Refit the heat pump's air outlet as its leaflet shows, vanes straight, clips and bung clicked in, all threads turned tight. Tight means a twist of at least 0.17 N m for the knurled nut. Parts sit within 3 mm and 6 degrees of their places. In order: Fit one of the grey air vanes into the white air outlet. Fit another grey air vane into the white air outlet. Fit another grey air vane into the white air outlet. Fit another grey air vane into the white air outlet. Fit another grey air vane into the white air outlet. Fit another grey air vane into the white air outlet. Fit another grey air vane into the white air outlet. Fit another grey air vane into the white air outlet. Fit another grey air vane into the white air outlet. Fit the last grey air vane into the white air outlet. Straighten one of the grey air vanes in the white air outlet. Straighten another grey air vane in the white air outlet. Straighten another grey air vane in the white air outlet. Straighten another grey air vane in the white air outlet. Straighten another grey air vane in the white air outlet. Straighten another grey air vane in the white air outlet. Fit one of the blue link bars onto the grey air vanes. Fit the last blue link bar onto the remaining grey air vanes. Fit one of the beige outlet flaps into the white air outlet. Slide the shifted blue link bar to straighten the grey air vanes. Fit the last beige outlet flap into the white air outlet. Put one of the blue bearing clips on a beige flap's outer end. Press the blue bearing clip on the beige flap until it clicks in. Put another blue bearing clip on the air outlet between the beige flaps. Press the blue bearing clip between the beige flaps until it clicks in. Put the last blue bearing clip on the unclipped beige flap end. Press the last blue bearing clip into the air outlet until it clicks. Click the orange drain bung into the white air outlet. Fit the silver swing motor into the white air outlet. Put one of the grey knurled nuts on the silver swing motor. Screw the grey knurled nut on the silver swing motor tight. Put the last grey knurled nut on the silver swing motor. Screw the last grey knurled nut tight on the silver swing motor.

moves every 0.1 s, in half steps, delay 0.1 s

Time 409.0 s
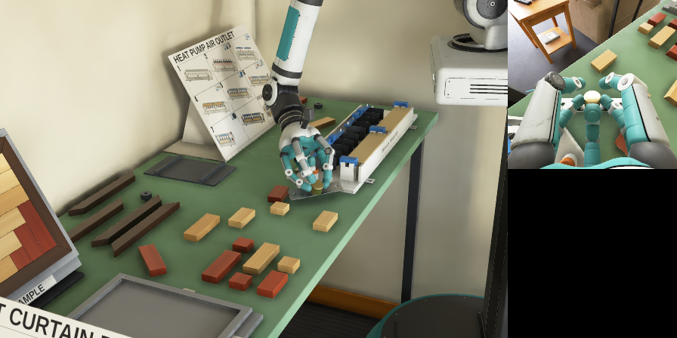C524 R532664596528559424428565524032t500469647i529490647m512516648r513483594l481493648e551532643

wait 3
R504498503
hold
hold
R503496501
hold
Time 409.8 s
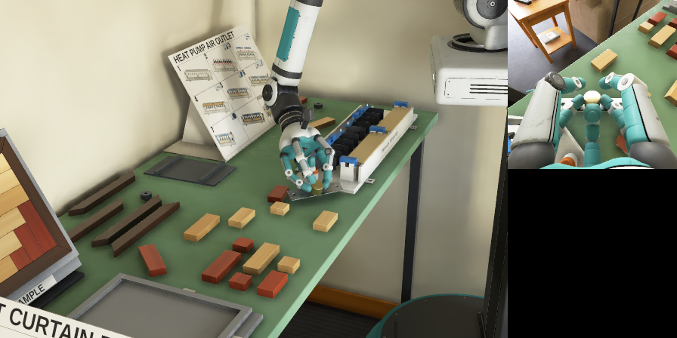C524 R532664596528559424428565524032t500469647i529490647m512516648r513483594l481493648e551532643

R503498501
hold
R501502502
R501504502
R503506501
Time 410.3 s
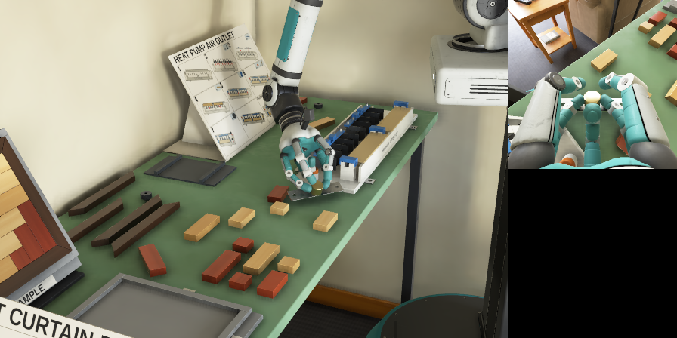C524 R532664596528559424428565524032t500469647i529490647m512516648r513483594l481493648e551532643

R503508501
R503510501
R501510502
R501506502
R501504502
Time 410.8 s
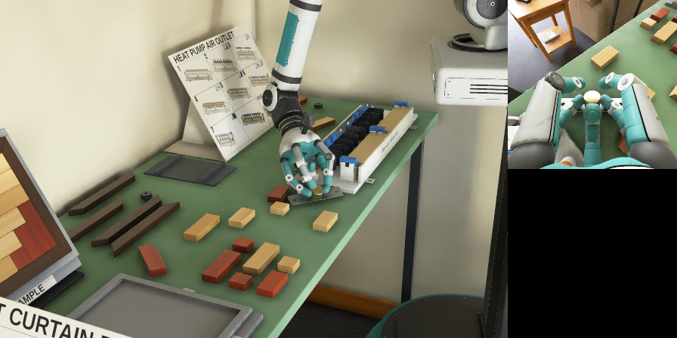C524 R532667596528559424428565524032t500469647i529490647m512516648r513483594l481493648e550535643

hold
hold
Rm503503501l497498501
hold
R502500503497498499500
